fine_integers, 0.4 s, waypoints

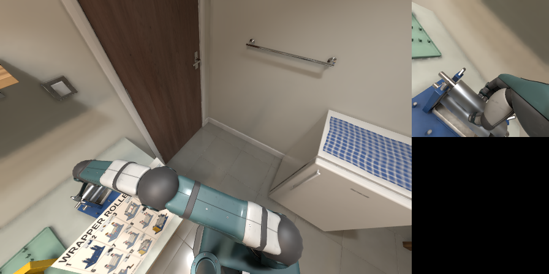R 110 767 130, -1 1 -100, 9 100 1, 33, tips 14 24 124, 20 72 125, 4 72 125. Base. Camera 13 190 803, 59 13 -80, 21 -98 0
11049,76678,13038,-1489,-31315,-226,3308,1434,2370,12428,1977,7159,12514,371,7197,12511,0,0,0

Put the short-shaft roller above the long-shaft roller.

11089,76602,12338,-1682,-31298,-375,1816,1845,6669,10527,1984,4262,11510,453,5519,11842,2,0,13
